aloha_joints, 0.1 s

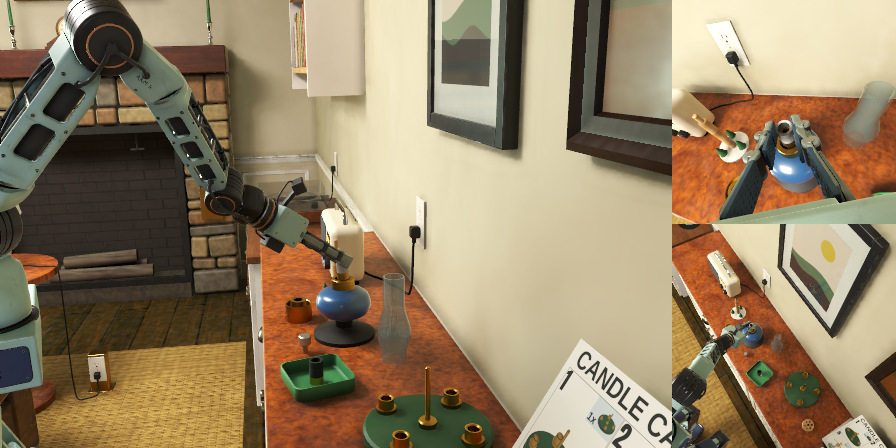R joints 33 36 44 123 28 -31 135, 657 46 172, 81 6 -58, 8 -100 1, 23. Torso joints 377. Camera 145 -1065 542, 40 88 -24, 91 -42 -3
[0.573, 0.634, 0.766, 2.144, 0.493, -0.546, 2.351, 0.17, 0.377]

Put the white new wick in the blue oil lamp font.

[0.571, 0.680, 0.760, 2.147, 0.464, -0.583, 2.355, 0.09, 0.377]
